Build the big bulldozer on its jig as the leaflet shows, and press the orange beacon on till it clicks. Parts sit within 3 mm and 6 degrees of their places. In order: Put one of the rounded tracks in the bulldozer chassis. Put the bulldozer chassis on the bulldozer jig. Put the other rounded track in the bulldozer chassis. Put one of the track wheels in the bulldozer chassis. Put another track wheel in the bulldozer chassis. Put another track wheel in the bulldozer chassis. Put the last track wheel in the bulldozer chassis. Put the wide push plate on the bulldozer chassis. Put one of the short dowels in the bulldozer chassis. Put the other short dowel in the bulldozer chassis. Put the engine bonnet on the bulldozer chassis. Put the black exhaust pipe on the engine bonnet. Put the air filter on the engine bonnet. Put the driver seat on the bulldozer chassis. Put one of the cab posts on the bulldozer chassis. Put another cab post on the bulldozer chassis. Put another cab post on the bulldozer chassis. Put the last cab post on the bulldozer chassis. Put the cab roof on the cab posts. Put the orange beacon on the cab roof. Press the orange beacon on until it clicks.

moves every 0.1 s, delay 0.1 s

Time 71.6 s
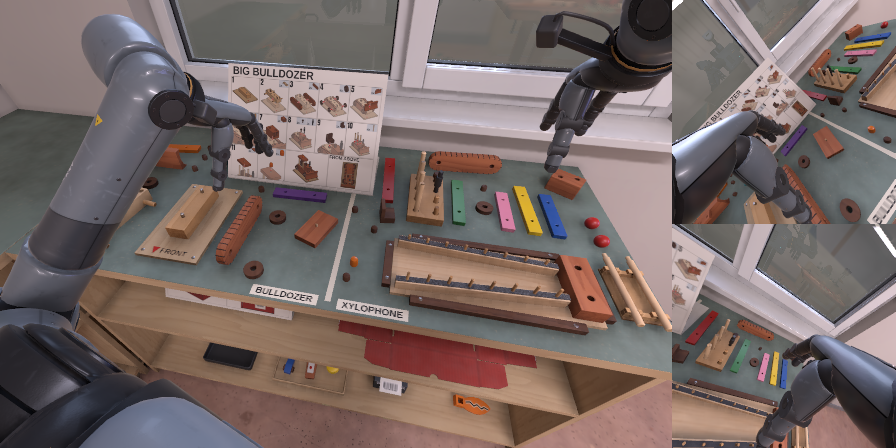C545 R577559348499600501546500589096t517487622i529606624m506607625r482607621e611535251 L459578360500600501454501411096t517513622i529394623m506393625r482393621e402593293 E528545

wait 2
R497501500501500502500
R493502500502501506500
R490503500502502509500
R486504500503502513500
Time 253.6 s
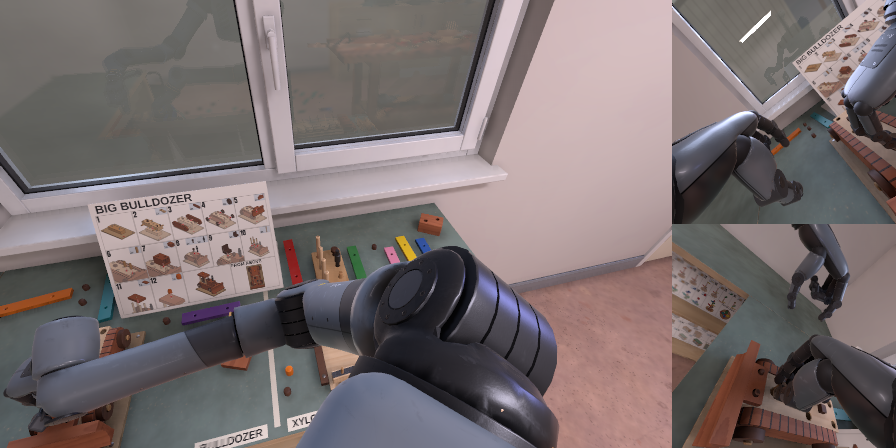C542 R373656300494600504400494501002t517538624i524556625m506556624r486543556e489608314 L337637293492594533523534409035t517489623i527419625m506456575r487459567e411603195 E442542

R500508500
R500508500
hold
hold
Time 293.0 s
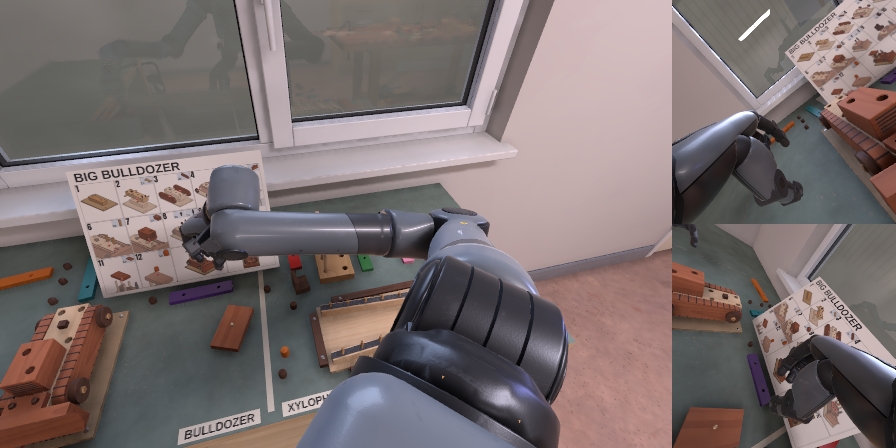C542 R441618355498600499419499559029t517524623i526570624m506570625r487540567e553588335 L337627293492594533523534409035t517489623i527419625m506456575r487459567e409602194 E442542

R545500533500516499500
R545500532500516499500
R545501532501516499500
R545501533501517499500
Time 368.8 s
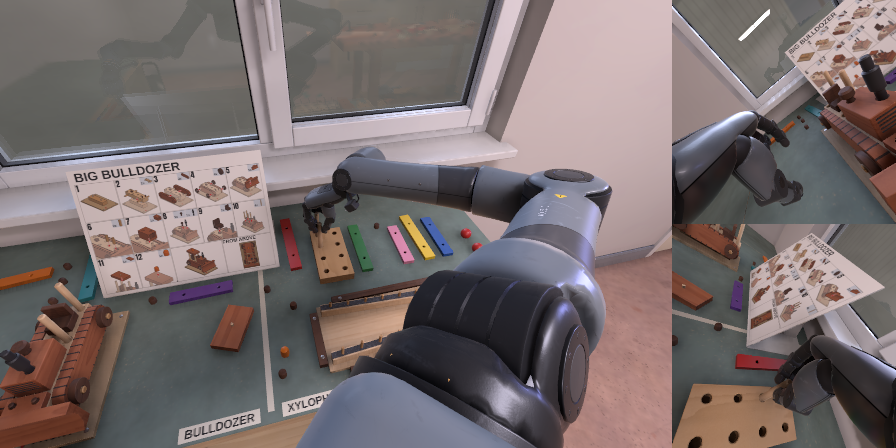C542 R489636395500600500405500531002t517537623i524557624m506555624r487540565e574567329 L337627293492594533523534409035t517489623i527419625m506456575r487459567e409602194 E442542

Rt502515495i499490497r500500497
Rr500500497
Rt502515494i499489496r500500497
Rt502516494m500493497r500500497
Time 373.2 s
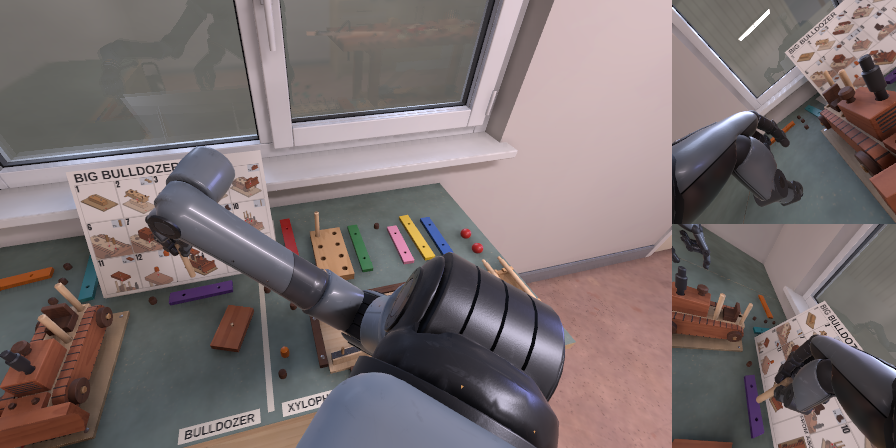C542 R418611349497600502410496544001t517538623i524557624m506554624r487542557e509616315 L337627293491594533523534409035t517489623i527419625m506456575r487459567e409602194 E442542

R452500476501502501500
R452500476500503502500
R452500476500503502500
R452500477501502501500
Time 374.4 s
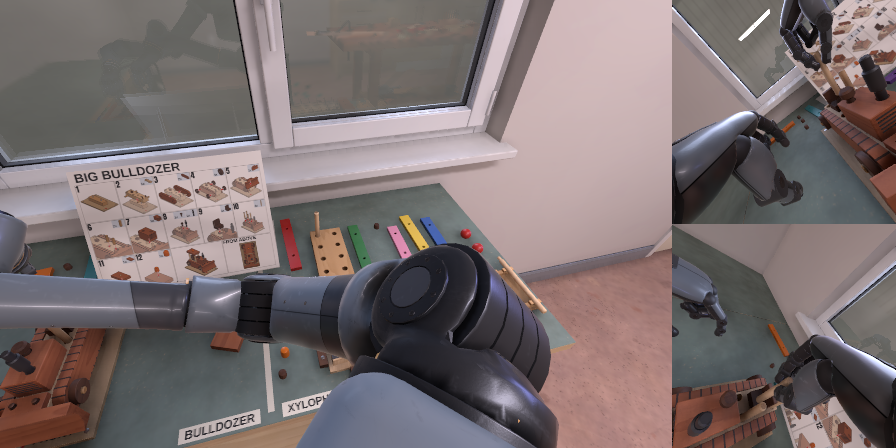C542 R366612321495600505415493552001t517538623i524557624m506554624r487542557e474598311 L337627293492594533523534409035t517489623i527419625m506456575r487459567e409602194 E442542

R495512492e500497504
R500512498e503501504
hold
hold
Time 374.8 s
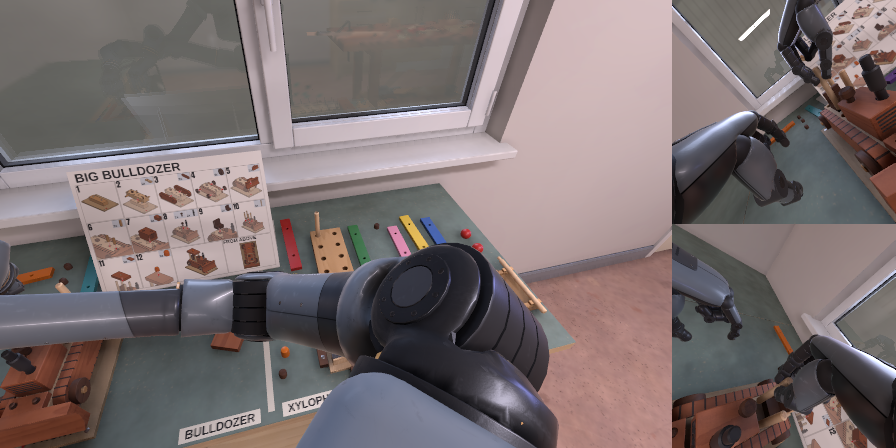C542 R364617318494600505415493551001t516538623i524557625m506554624r486543556e474598312 L337627293492594533523534409035t517489623i527419625m506456575r487459567e409602194 E442542

hold
R500500500
hold
hold
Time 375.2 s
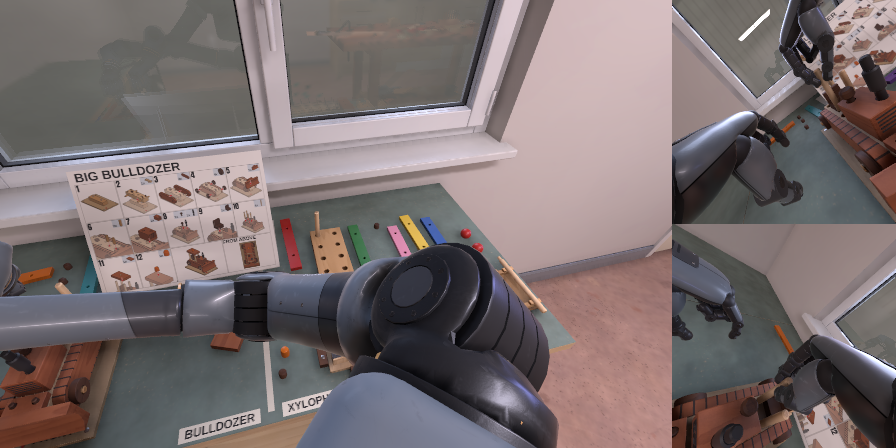C542 R364617318494600505415492551001t516538623i524557625m506554624r486543556e474598312 L337627293492594533523534409035t517489623i527419625m506456575r487459567e409602194 E442542

hold
R500503499499500499500
R499505499497500498500
R499506500
R500506501
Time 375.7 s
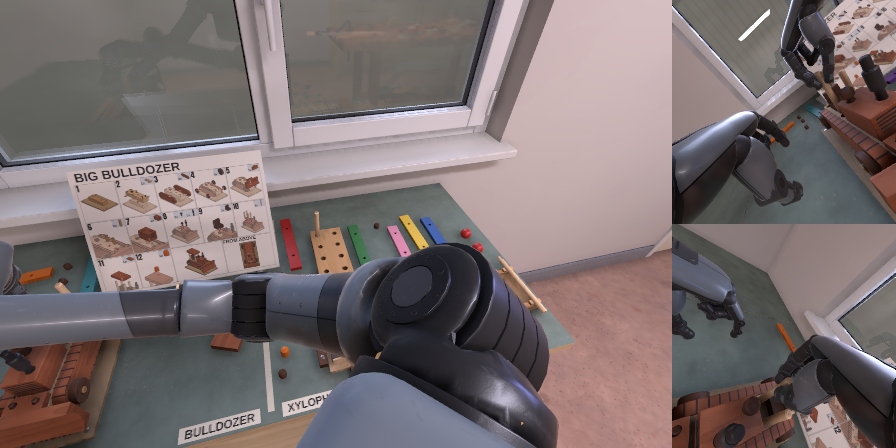C542 R364619318496600502415495552001t516538623i524557625m506554624r486543556e474598311 L337627293492594533523534409035t517489623i527419625m506456575r487459567e409602194 E442542

R500506500
R500505500
R500507499
R501509499
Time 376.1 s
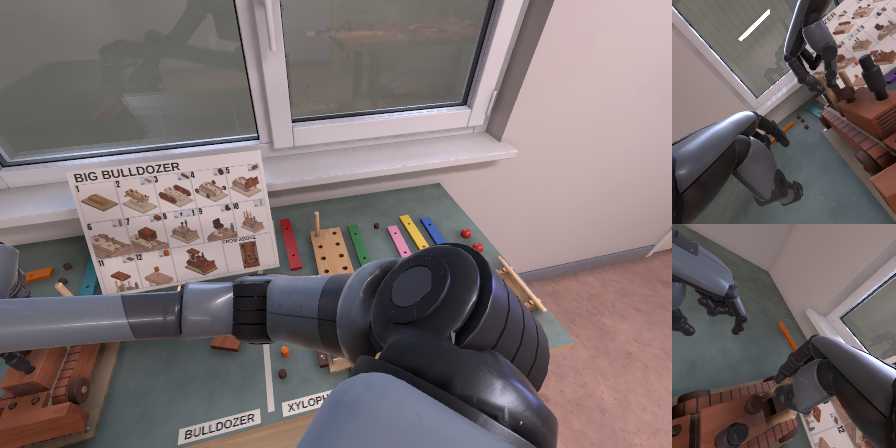C542 R364621318496600503414495552001t516538623i524557625m506554624r486543556e474598311 L337627293492594533523534409035t517489623i527419625m506456575r487459567e409602194 E442542

R501509500
R500508500
R500505500
hold
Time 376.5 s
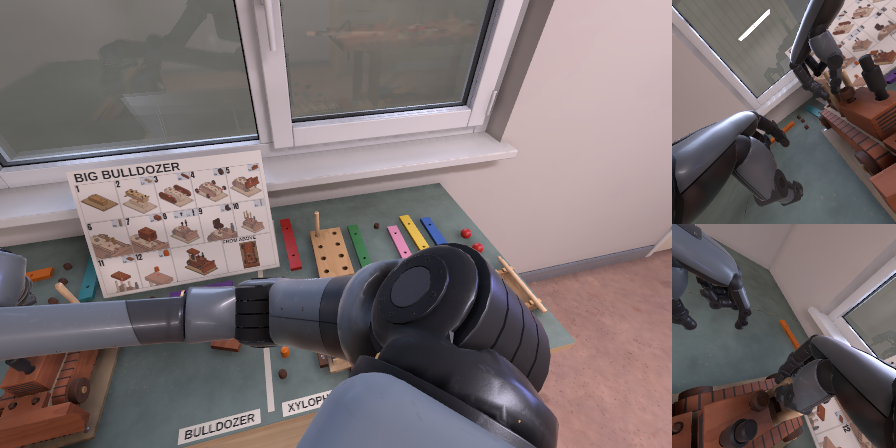C542 R364624318496600503414495552001t516538623i524557625m506554624r486543556e475600310 L337627293492594533523534409035t517489623i527419625m506456575r487459567e409602194 E442542

hold
hold
hold
Rt502510497i499493497m500496498
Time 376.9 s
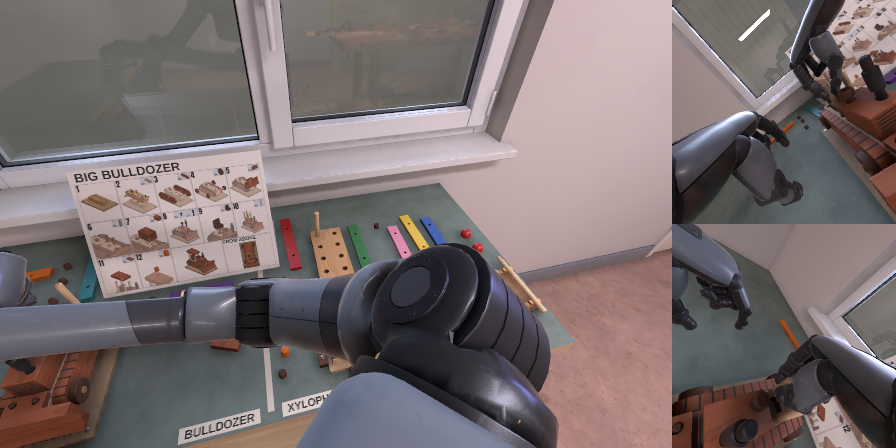C542 R364624318496600503414495552001t516538623i524557625m506554624r486543556e475600310 L337627293492594533523534409035t517489623i527419625m506456575r487459567e409602194 E442542

Rt500502500i500499500m500499500
Rt500499500i500501500m500501500
Rt500499500i500502500m500502500
Rt500498500i500502500m500503500
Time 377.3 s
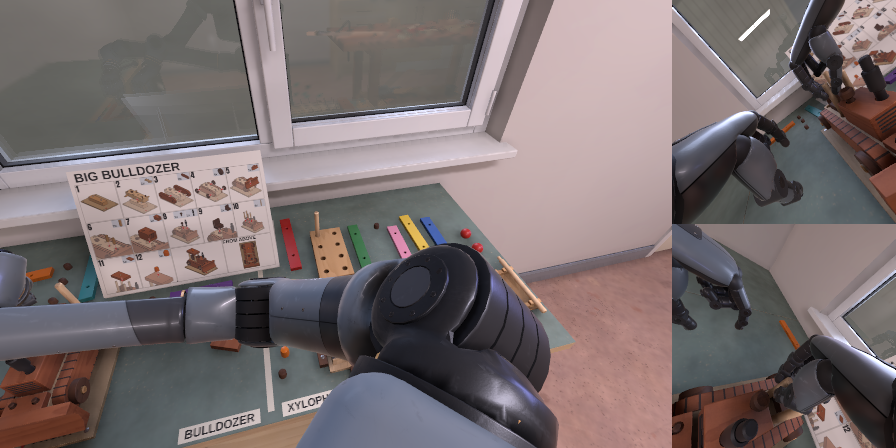C542 R364624318496600503414495552004t516536623i525559625m506555624r486543556e475600310 L337627293492594533523534409035t517489623i527419625m506456575r487459567e409602194 E442542

Rt500498500i500502500m500503500
Rt500495500i500504500m500507501r500499503
Rr500499505
Rr500500506
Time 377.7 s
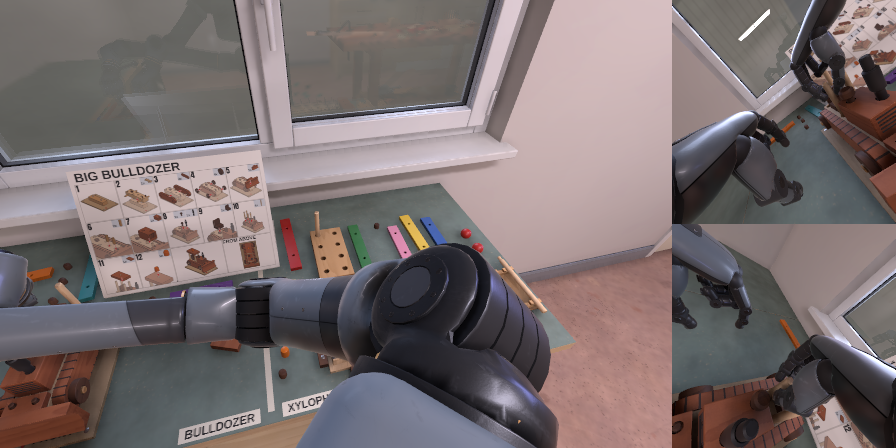C542 R364625318496600503414495552013t516532623i525562625m506561625r487542559e475600310 L337627293492594533523534409035t517489623i527419625m506456575r487459567e409602194 E442542

Rt501499500r500499505
Rr500499505
Rr500499504
Rr500499503
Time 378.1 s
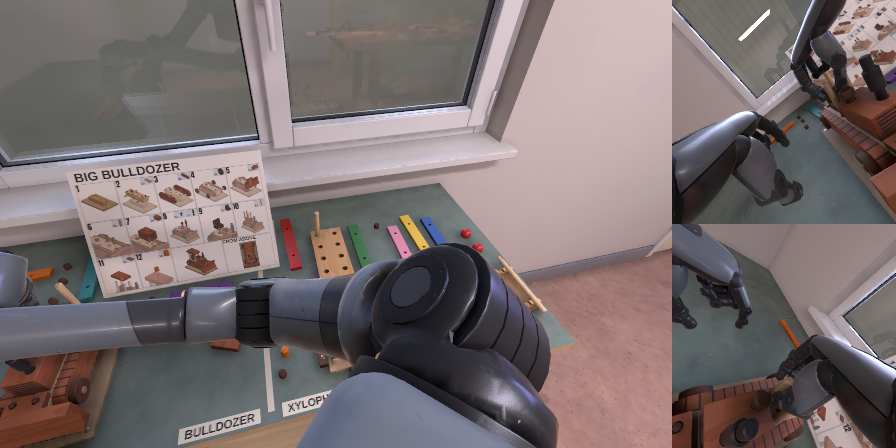C542 R364625318496600503414495552016t517531623i525563625m506563625r487541565e475600310 L337627293492594533523534409035t517489623i527419625m506456575r487459567e409602194 E442542

hold
hold
hold
R500493500t500496500i500504500m500504500
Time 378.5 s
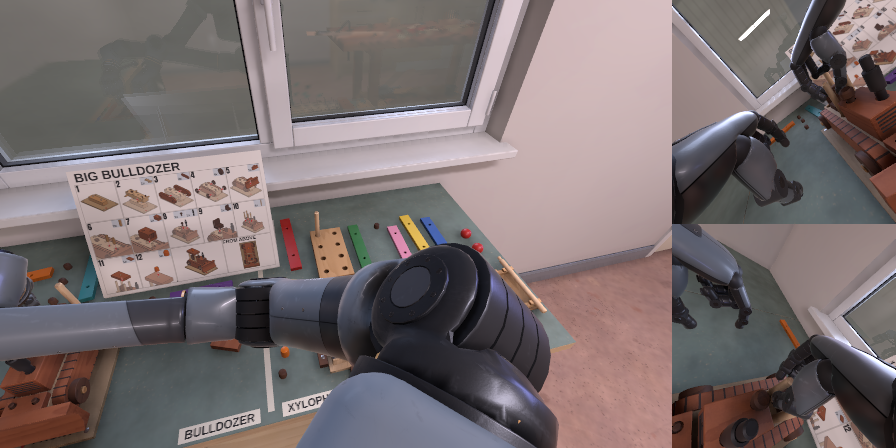C542 R364625318496600503414495552016t517531623i525563625m506563625r487540566e475600310 L337627293492594533523534409035t517489623i527419625m506456575r487459567e409602194 E442542

R500485500
R500477500m500504500
R500474500
R502475501
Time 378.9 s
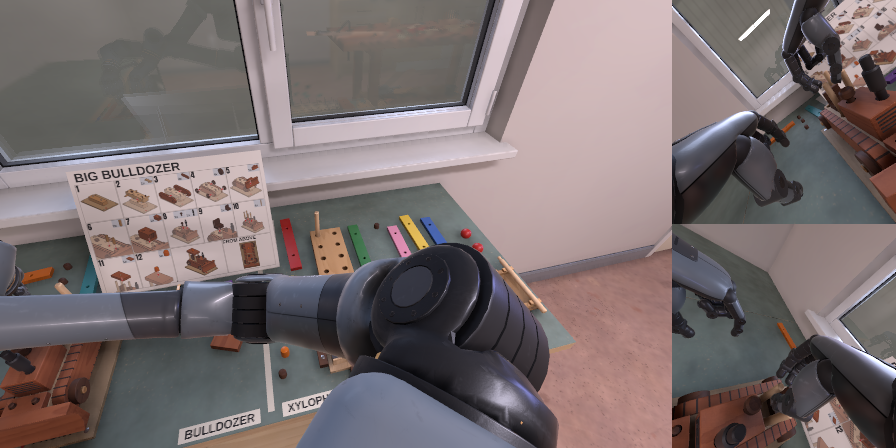C542 R364616318496600502414495552024t517527623i525567625m506567625r487540566e473597311 L337627293492594533523534409035t517489623i527419625m506456575r487459567e409602194 E442542

R505479503500501499500
R513487509500502499500
R522494516500503500500
R532501524499504500500
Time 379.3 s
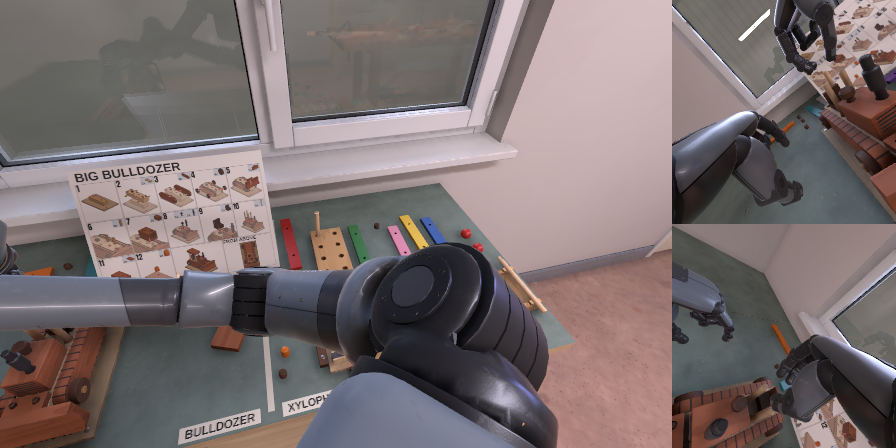C542 R369610322496600503416495554024t517527623i525567625m506567625r487540566e476598314 L337627293492594533523534409035t517489623i527419625m506456575r487459567e409602195 E442542

R540504529499505499500e531514516
R543505531500506499500
R544505531500506499500
R544505531500506499500
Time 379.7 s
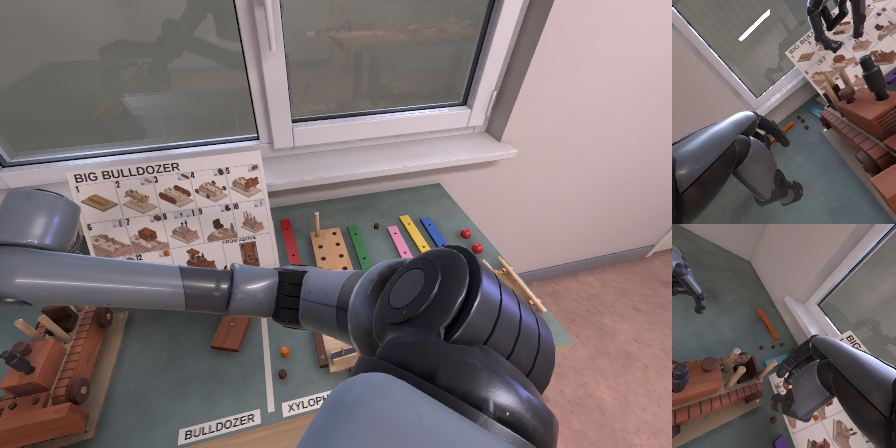C542 R387612335497600502421496561024t517527623i525567625m506567625r487540566e490604320 L337627293492594533523534409035t517489623i527419625m506456575r487459567e409602194 E442542

R544505532500505499500
R545505532500505499500
R545505532499506499500
R544505532499506499500
